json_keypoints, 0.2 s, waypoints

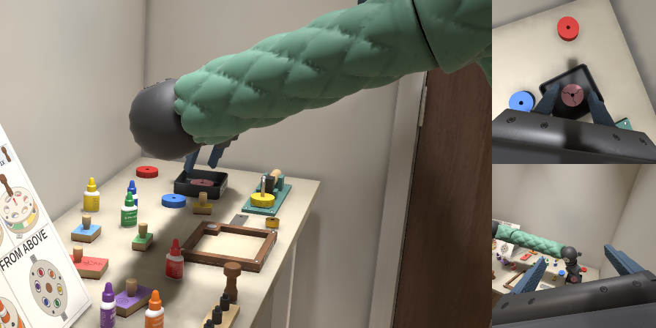R 656 -157 407, 65 76 -7, 72 -59 36, 110. L 905 45 59, 39 -1 -92, -3 -100 0, 56. Base. Camera -376 1158 580, 69 -67 -29, -68 -73 7
{"right": {"points": [578.0, -247.7, 415.8, 609.2, -118.7, 383.6, 703.0, -195.2, 431.0]}, "left": {"points": [857.9, 46.9, 169.9, 903.5, 7.7, 59.4, 905.7, 83.2, 59.4]}, "base": [0.0, 0.0, 0.000]}

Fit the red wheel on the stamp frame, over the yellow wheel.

{"right": {"points": [577.9, -247.6, 416.0, 609.1, -118.7, 383.7, 703.0, -195.0, 431.3]}, "left": {"points": [887.6, 56.5, 203.6, 933.5, 15.5, 93.9, 939.0, 90.8, 94.0]}}
